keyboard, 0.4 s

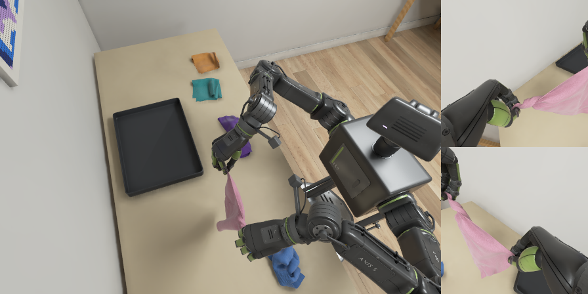R 20 742 373, -4 98 -19, -90 -12 -43, 0, tips 14 39 125, 20 51 126, 4 49 125, -13 47 122, -27 49 110. L 77 723 164, -19 98 7, 96 17 21, 0, tips 15 -43 122, 21 -56 125, 4 -55 124, -12 -51 121, -28 -53 110. Base. Camera 1835, 0 85 52, 100 0 0

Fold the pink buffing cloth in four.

R> a5 r5 i3 q2 j2 L> d5 f6 k1 e2 l1
